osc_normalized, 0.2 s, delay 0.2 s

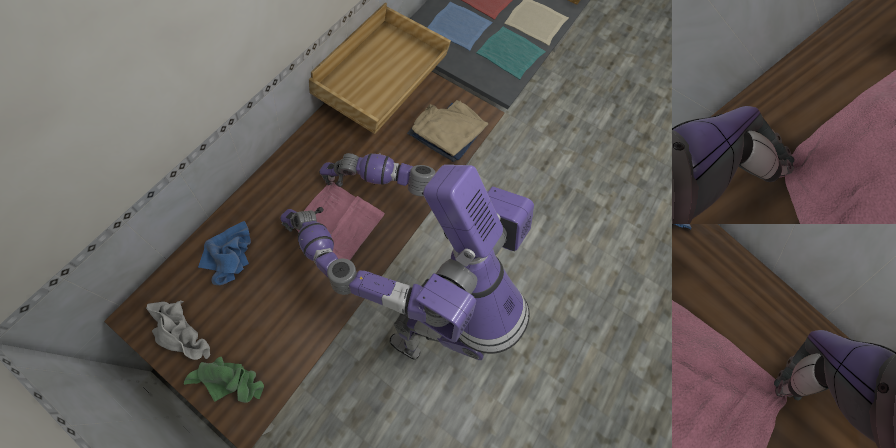R 716 -107 18, -9 -2 -100, 99 11 -9, 0, tips 14 43 125, 21 49 125, 4 49 126, -13 47 121. L 700 147 18, -9 0 -100, -99 5 9, 0, tips 16 -38 125, 21 -47 125, 3 -52 127, -13 -47 121. Base. Camera 160 604 1583, 24 -33 -91, -79 -62 2

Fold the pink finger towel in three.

[0.000, 0.000, 0.000, 0.000, 0.000, 0.000, 1.00, 0.000, 0.000, 0.000, 0.000, 0.000, 0.000, 0.000, 0.000, 0.000, 0.000, 0.000, 0.000, 0.000, 0.000, 0.000, 0.000, 0.000, 0.000, 1.00, 0.000, 0.000, 0.000, 0.000, 0.000, 0.000, 0.000, 0.000, 0.000, 0.000, 0.000, 0.000, 0.000, 0.000, 0.000]
